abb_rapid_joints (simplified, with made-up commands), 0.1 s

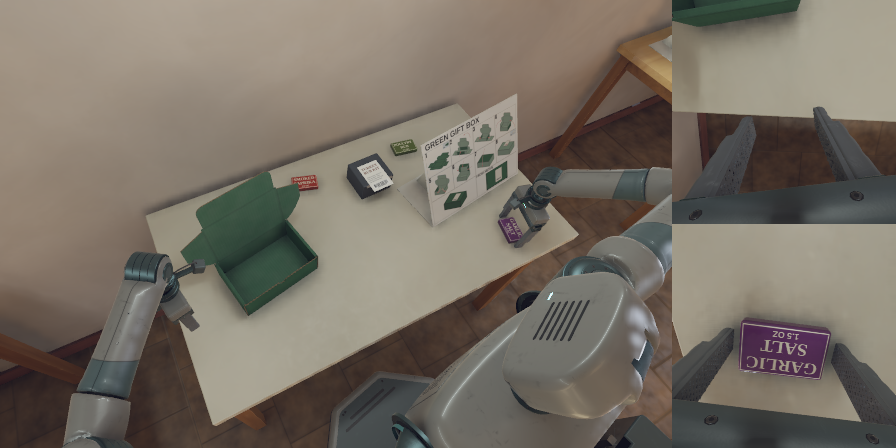R joints 86 98 -126 106 77 -51 -51, 297 -643 13, 0 0 -100, 90 -44 0, 108. L joints 73 50 -78 96 80 -90 -46, 624 334 160, 0 0 -100, -100 0 0, 64. Torso joints 770. Base. Camera 159 279 1149, 38 -35 -85, -62 -78 4
T_ROB_R: MoveAbsJ [85.7,98.1,-126.0,106.4,77.1,-51.3,-51.1], v10, fine, tool0;
T_ROB_R: g_MoveTo 108.0;
T_ROB_L: MoveAbsJ [73.2,50.2,-77.8,95.7,79.5,-90.0,-45.9], v10, fine, tool0;
T_ROB_L: g_MoveTo 64.5;
Set_torso [769.5];
Set_base [0.0,0.0,0.0];

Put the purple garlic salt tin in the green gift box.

T_ROB_R: MoveAbsJ [85.7,98.0,-125.9,106.2,77.6,-51.6,-51.5], v10, fine, tool0;
T_ROB_R: g_MoveTo 76.0;
Set_base [0.0,0.1,0.0];
